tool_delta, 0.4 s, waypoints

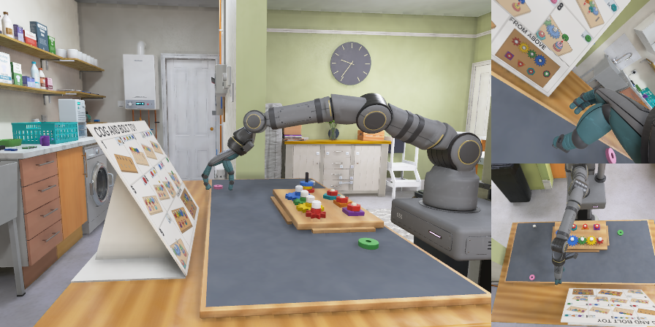R -77 204 944, 0 100 0, -99 0 16, 54, tips 13 6 105, 18 73 106, 4 72 105. Base. Camera 265, 0 14 99, 100 -1 0

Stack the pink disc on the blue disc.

R500500500500500500501t500500500i500500500m500500500 B499393500
